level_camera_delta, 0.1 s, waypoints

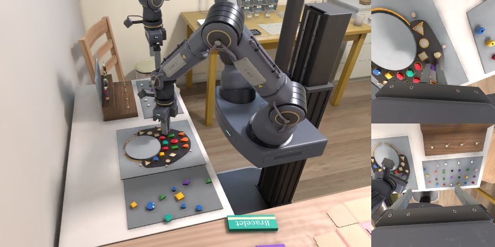R -116 463 1013, 0 100 0, -26 0 97, 110. L -73 674 844, 0 100 0, 36 1 93, 13. Camera 1497, 0 61 79, 100 0 0

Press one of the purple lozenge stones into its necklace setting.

R499500500500500500500 L500515500500499500487
